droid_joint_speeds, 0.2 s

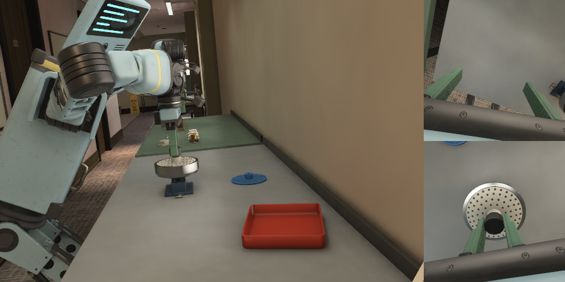R joints 5 108 34 137 108 -84 -110, 344 -328 119, 0 0 -100, -26 -97 0, 30. L joints 140 16 -85 100 111 -97 86, 432 15 204, 0 0 -100, 0 -100 0, 110. Torso joints 362. Base. Camera 165 -1435 333, 25 95 -17, 96 -27 -9

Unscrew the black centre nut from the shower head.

[-0.13, -0.07, 0.17, 0.03, -0.07, -0.08, -1.53, 1.00, 0.00, 0.00, 0.00, 0.00, 0.00, 0.00, 0.00, 0.00, 0.000, 0.000, 0.000, 0.00]
